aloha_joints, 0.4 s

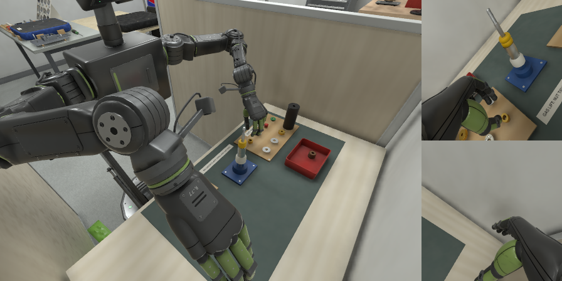R joints 108 36 -91 66 -99 73 -148, 653 -244 310, 0 0 -100, 100 0 0, 96, tips 15 -12 123, 21 106 124, 4 106 125, -13 107 122, -28 104 102. L joints 75 75 -85 125 59 -51 38, 434 253 93, 2 -1 -100, -93 38 -2, 29, tips 15 -25 124, 24 -69 125, 6 -69 125, -10 -40 66, -21 -39 59. Torso joints 329. Base. Camera 739 -344 645, -49 55 -68, 77 64 -3
[1.301, 1.309, -1.486, 2.189, 1.022, -0.896, 0.658, 0.31, 0.015, -0.025, 0.124, 0.024, -0.069, 0.125, 0.006, -0.069, 0.125, -0.010, -0.040, 0.066, -0.021, -0.039, 0.059, 1.888, 0.626, -1.585, 1.149, -1.733, 1.276, -2.592, 1.00, 0.015, -0.012, 0.123, 0.021, 0.106, 0.124, 0.004, 0.106, 0.125, -0.013, 0.107, 0.122, -0.028, 0.104, 0.102, 0.329, 0.000, 0.000, 0.000]

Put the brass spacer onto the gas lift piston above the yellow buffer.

[1.221, 1.326, -1.518, 2.158, 0.944, -0.802, 0.658, 0.31, 0.015, -0.024, 0.124, 0.024, -0.070, 0.125, 0.006, -0.069, 0.125, -0.010, -0.040, 0.066, -0.021, -0.039, 0.059, 1.888, 0.625, -1.585, 1.149, -1.734, 1.276, -2.592, 1.00, 0.015, -0.012, 0.123, 0.021, 0.106, 0.124, 0.004, 0.106, 0.125, -0.013, 0.107, 0.122, -0.028, 0.104, 0.102, 0.329, 0.000, 0.000, 0.000]
